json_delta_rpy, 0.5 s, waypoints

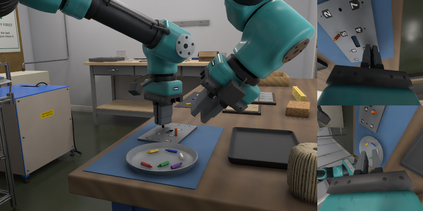R 708 -92 95, -13 67 -73, 57 -55 -61, 14. L 803 75 29, 0 0 -100, 21 98 0, 5. Camera 249 -349 224, 77 60 -22, 62 -79 -2

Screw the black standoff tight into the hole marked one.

{"right": {"position": {"x": -0.1, "y": 0.3, "z": -0.9}}, "left": {"position": {"x": 0.2, "y": 1.1, "z": 0.3}, "rotation": {"roll": 0.0, "pitch": 0.0, "yaw": 42.4}, "grip": 0.14}}
